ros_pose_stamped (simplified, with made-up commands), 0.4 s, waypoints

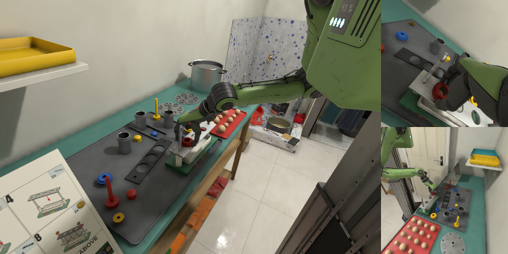R 313 -315 105, -2 1 -100, 90 -43 -2, 40, tips 16 18 124, 24 73 126, 6 73 125, -10 44 55. Base. Camera 301 271 545, 1 -84 -55, -100 -6 7
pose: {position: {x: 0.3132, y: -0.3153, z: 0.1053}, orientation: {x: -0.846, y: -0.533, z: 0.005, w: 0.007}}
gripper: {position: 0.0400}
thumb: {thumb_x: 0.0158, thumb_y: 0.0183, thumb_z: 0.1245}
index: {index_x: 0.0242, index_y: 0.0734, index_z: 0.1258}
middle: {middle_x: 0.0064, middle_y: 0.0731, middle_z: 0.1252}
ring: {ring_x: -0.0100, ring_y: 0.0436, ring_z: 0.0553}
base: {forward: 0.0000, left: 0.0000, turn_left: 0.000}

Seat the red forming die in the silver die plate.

pose: {position: {x: 0.3129, y: -0.3154, z: 0.1051}, orientation: {x: -0.848, y: -0.531, z: 0.005, w: 0.007}}
gripper: {position: 0.0469}
thumb: {thumb_x: 0.0162, thumb_y: 0.0141, thumb_z: 0.1245}
index: {index_x: 0.0242, index_y: 0.0780, index_z: 0.1258}
middle: {middle_x: 0.0064, middle_y: 0.0773, middle_z: 0.1253}
ring: {ring_x: -0.0100, ring_y: 0.0437, ring_z: 0.0553}
base: {forward: 0.0000, left: 0.0000, turn_left: 0.001}
